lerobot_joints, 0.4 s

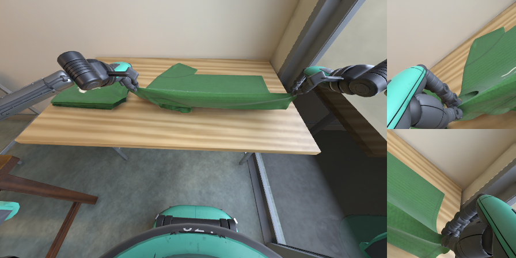R joints 30 77 -21 115 48 -50 39, 561 -354 943, 28 0 -96, 96 0 28, 0, tips 15 40 125, 22 53 126, 6 54 126, -13 46 122, -27 49 109. L joints 58 70 -52 121 36 -61 56, 563 261 946, 30 1 -96, -95 -1 -30, 0, tips 16 -38 126, 22 -52 126, 9 -52 126, -13 -47 121, -28 -49 109. Torso joints 221. Base. Head 3 46. Camera 144 4 1261, 58 4 -81, 5 -100 -1
{"right_j1.pos": 29.5, "right_j2.pos": 77.0, "right_j3.pos": -21.1, "right_j4.pos": 115.0, "right_j5.pos": 48.3, "right_j6.pos": -50.0, "right_j7.pos": 39.0, "right_grip.pos": 0, "right_thumb_x.pos": 15.4, "right_thumb_y.pos": 39.9, "right_thumb_z.pos": 124.9, "right_index_x.pos": 21.6, "right_index_y.pos": 52.7, "right_index_z.pos": 126.4, "right_middle_x.pos": 6.3, "right_middle_y.pos": 54.3, "right_middle_z.pos": 126.3, "right_ring_x.pos": -12.5, "right_ring_y.pos": 46.5, "right_ring_z.pos": 121.9, "right_little_x.pos": -27.3, "right_little_y.pos": 48.8, "right_little_z.pos": 109.0, "left_j1.pos": 58.1, "left_j2.pos": 70.0, "left_j3.pos": -51.7, "left_j4.pos": 121.2, "left_j5.pos": 35.6, "left_j6.pos": -60.9, "left_j7.pos": 56.2, "left_grip.pos": 0, "left_thumb_x.pos": 15.9, "left_thumb_y.pos": -37.7, "left_thumb_z.pos": 125.8, "left_index_x.pos": 21.8, "left_index_y.pos": -52.1, "left_index_z.pos": 126.2, "left_middle_x.pos": 8.8, "left_middle_y.pos": -51.9, "left_middle_z.pos": 126.2, "left_ring_x.pos": -12.6, "left_ring_y.pos": -47.0, "left_ring_z.pos": 121.2, "left_little_x.pos": -27.9, "left_little_y.pos": -49.3, "left_little_z.pos": 109.1, "t1.pos": 221.5, "forward.pos": 0.0, "left.pos": 0.0, "turn_left.pos": 0.0, "pan.pos": 2.9, "tilt.pos": 45.7}

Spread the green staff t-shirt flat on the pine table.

{"right_j1.pos": 23.6, "right_j2.pos": 84.9, "right_j3.pos": -19.4, "right_j4.pos": 118.9, "right_j5.pos": 48.6, "right_j6.pos": -45.2, "right_j7.pos": 45.4, "right_grip.pos": 0, "right_thumb_x.pos": 21.6, "right_thumb_y.pos": 83.4, "right_thumb_z.pos": 98.4, "right_index_x.pos": 18.2, "right_index_y.pos": 25.4, "right_index_z.pos": 112.2, "right_middle_x.pos": 4.9, "right_middle_y.pos": 40.3, "right_middle_z.pos": 118.0, "right_ring_x.pos": -12.5, "right_ring_y.pos": 46.4, "right_ring_z.pos": 121.9, "right_little_x.pos": -27.0, "right_little_y.pos": 49.6, "right_little_z.pos": 109.5, "left_j1.pos": 56.2, "left_j2.pos": 73.2, "left_j3.pos": -51.5, "left_j4.pos": 125.1, "left_j5.pos": 35.4, "left_j6.pos": -60.8, "left_j7.pos": 58.6, "left_grip.pos": 0, "left_thumb_x.pos": 21.6, "left_thumb_y.pos": -84.9, "left_thumb_z.pos": 98.2, "left_index_x.pos": 18.2, "left_index_y.pos": -25.1, "left_index_z.pos": 112.5, "left_middle_x.pos": 4.6, "left_middle_y.pos": -38.3, "left_middle_z.pos": 118.7, "left_ring_x.pos": -12.6, "left_ring_y.pos": -46.8, "left_ring_z.pos": 121.1, "left_little_x.pos": -27.9, "left_little_y.pos": -49.3, "left_little_z.pos": 109.1, "t1.pos": 221.5, "forward.pos": -0.1, "left.pos": 0.0, "turn_left.pos": 0.0, "pan.pos": 2.9, "tilt.pos": 45.7}
